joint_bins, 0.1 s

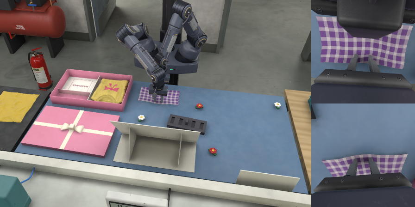R joints -8 64 25 77 -43 66 -129, 494 11 16, -13 0 -99, 1 -100 0, 34. L joints -47 50 -20 112 -15 25 46, 401 7 17, 14 0 -99, 1 -100 0, 32. Torso joints 487. Base. Camera 1776 214 1213, -72 -12 -69, -17 98 0

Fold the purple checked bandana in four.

128 128 128 129 128 127 128 79 128 129 128 128 128 128 128 75 128 128 128 128
